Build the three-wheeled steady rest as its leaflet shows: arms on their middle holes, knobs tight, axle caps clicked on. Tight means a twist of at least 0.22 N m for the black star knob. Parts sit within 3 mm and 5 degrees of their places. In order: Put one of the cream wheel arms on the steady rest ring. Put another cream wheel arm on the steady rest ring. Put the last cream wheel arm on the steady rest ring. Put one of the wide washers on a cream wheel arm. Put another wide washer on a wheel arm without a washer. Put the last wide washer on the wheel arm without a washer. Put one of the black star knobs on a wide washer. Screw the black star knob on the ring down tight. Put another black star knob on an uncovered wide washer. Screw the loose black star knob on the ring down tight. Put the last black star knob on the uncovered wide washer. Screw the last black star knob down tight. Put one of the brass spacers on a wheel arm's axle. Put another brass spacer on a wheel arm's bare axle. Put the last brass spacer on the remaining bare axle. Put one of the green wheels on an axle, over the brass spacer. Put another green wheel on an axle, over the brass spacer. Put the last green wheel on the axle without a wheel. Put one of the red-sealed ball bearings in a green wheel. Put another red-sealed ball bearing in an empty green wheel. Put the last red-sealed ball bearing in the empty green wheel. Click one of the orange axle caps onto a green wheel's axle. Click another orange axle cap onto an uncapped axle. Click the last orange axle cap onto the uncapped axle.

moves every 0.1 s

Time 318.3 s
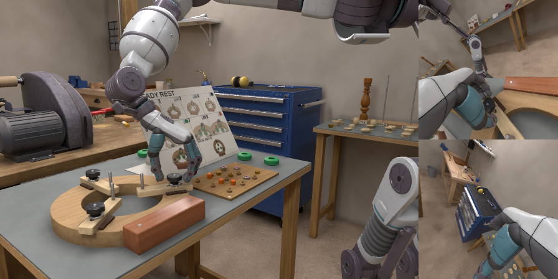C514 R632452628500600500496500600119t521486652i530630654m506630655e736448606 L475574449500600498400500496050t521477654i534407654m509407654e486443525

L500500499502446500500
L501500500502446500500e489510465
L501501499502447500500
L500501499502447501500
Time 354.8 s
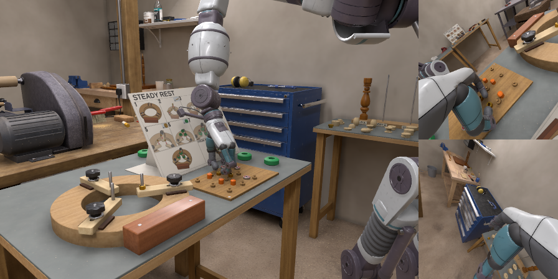C514 R632452628500600500496500600119t521486652i530630654m506630655e736448606 L507590497500600500446500584013t524466633i526418636m509445592e510431561

L500504500
hold
L500501500
Lt500498500i500503500
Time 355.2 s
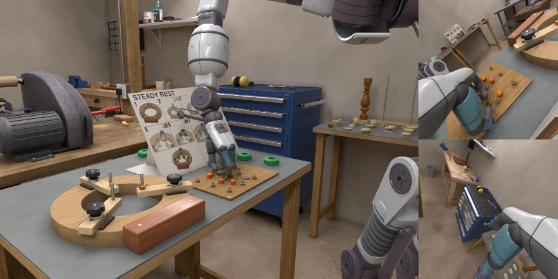C514 R633452628500600500496500600119t521486652i530630654m506630655e736448606 L507591497500600500446500584013t524466633i526418636m509445592e509432561

Lt500495500i500506500
hold
Li501506500
Li501506500
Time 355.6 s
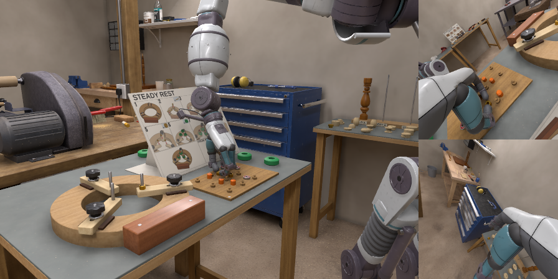C514 R633452628500600500496500600119t521486652i530630654m506630655e736448606 L507591497500600500446500584005t524461634i527425636m509445592e509432561

Lt500499500i501506500
Lt500497500i501506500
Lt500496500i501506500
Lt500499499i500502498
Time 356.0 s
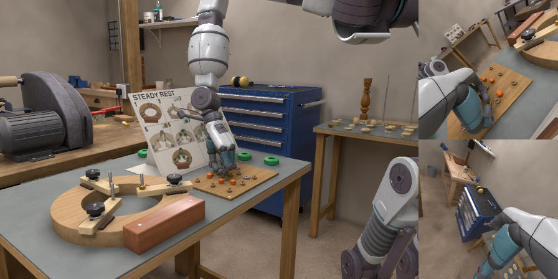C514 R633452628500600500496500600119t521486652i530630654m506630655e736448606 L507591497500600500446500584001t524460634i528430637m509445592e509432561

Lt500497498i500503497m500500497
Lm500501496
Lt501495498i501504498
Lm500500496
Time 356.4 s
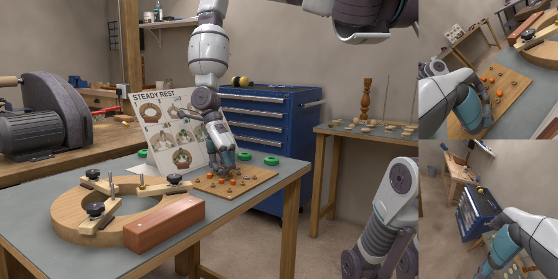C514 R633452628500600500496500600119t521486652i530630654m506630655e736448606 L507591497500600500446500584001t524460633i527430635m509446589e509432561

hold
Lm500500496
Lm500500496
L500499500
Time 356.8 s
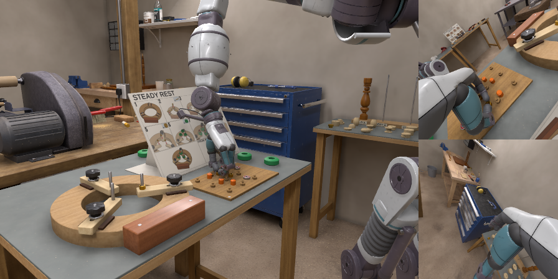C514 R633452628500600500496500600119t521486652i530630654m506630655e736448606 L507591497500600500446500584001t524460633i527430635m509446584e509432561

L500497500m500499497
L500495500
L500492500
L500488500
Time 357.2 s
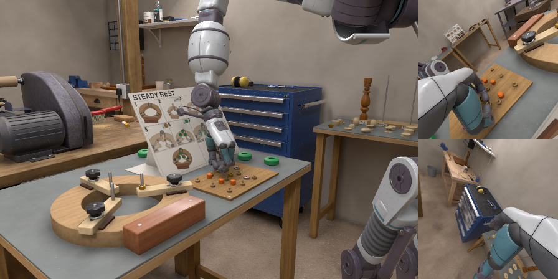C514 R632452628500600500496500600119t521486652i530630654m506630655e736448606 L507588497500600500446500584002t524460633i527430636m509445582e510430561

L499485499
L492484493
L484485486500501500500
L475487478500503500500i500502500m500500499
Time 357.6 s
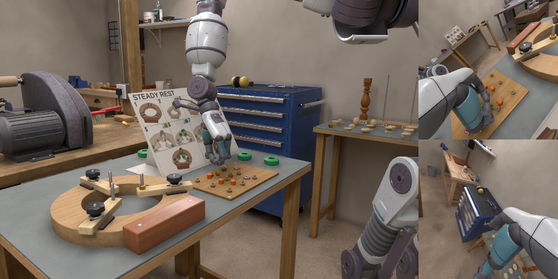C514 R633452628500600500496500600119t521486652i530630654m506630655e736448606 L502582493500600500447500585000t525455632i528434634m509445581e510424558

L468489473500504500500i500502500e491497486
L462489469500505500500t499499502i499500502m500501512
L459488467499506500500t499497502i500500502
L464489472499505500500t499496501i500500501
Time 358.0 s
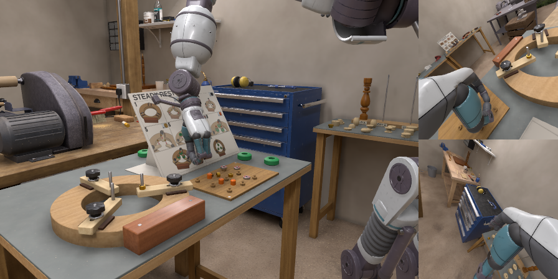C514 R632452628500600500496500600119t521486652i530630654m506630655e736448606 L486577480501600500453500588000t524454633i528434636m509446592e505422550

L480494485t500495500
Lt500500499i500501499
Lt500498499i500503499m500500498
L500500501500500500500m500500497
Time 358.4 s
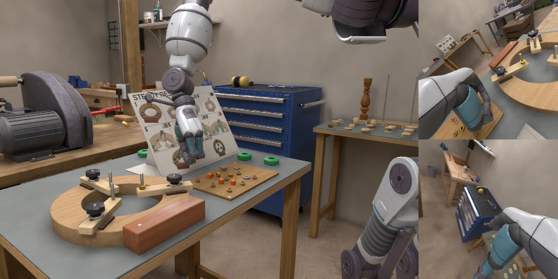C514 R633452628500600500496500600119t521486652i530630654m506630655e736448606 L483576478501600500454501589000t524452633i528435636m509446592e504422548

L500500500t500500499i500501499
Lt500505500i499493500m499500500
Lt500510501i498487500m500500502
Lt500510501i498486500
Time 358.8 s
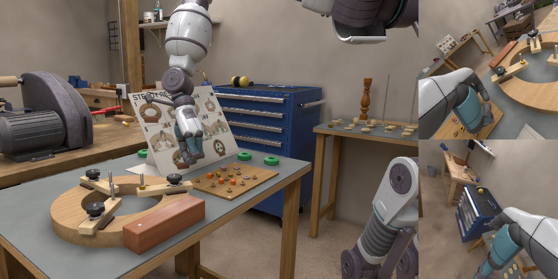C514 R632452628500600500496500600119t521486652i530630654m506630655e736448606 L483576478501600500454501589000t524456633i527429635m508446591e503422548

Li499491500
Lm500500501
hold
hold
L500498500
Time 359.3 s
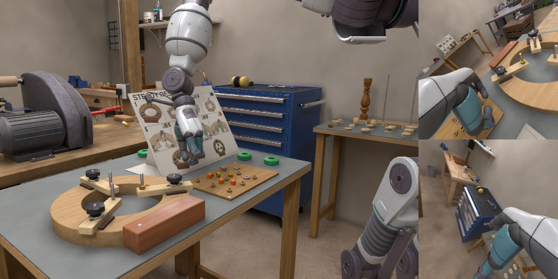C514 R633452628500600500496500600119t521486652i530630654m506630655e736448606 L483576478501600500454501589009t524463634i526420635m509446593e503422548

L500495500
L501490501500499500500
L503486502500498500500
L510487506500496500500
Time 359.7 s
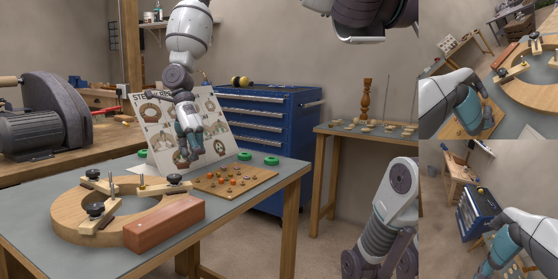C514 R632452628500600500496500600119t521486652i530630654m506630655e736448606 L484572479501600500453500588009t524463634i526420635m509446593e505418548

L519491512500493500500
L525494519500489500500
L529493525500487500500
L531492527500486500500e513486508
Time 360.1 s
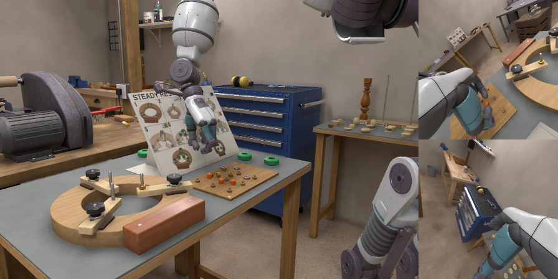C514 R632452628500600500496500600119t521486652i530630654m506630655e736448606 L493569486500600500441500581009t524463634i526420635m509446593e509413550

L533492525500486499500e512486506
L529497520500488499500e507490502
L523505512500490499500e500499500
L514510507501494499500
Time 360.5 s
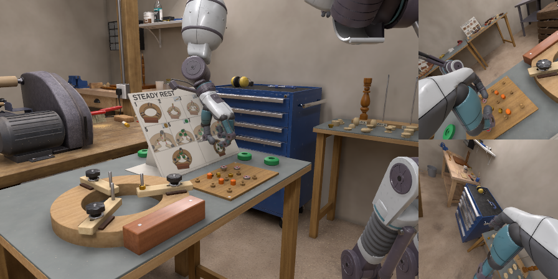C514 R633452628500600500496500600119t521486652i530630654m506630655e736448606 L506567494500600499428500569009t524463634i526420635m509446593e513409552

L506511503501497499500
L502509500
L501505500500500500500
L501502500
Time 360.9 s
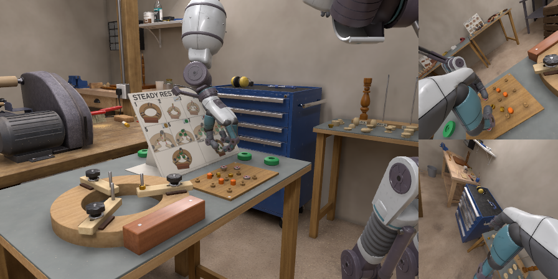C514 R632452628500600500496500600119t521486652i530630654m506630655e736448606 L507571495500600500426500567009t524463634i526420635m509446593e511412551

hold
hold
hold
hold
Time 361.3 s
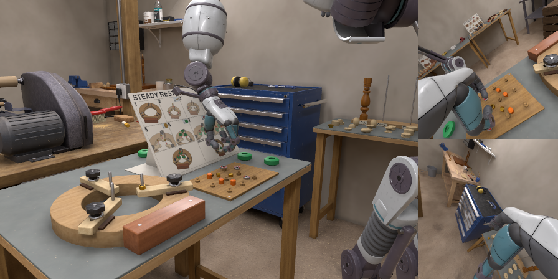C514 R633452628500600500496500600119t521486652i530630654m506630655e736448606 L508571495500600500426500567009t524463634i526420635m509446593e511412551

hold
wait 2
Lt501505506i499494508
Lt501516515i496478517
Lt500534519i495460517
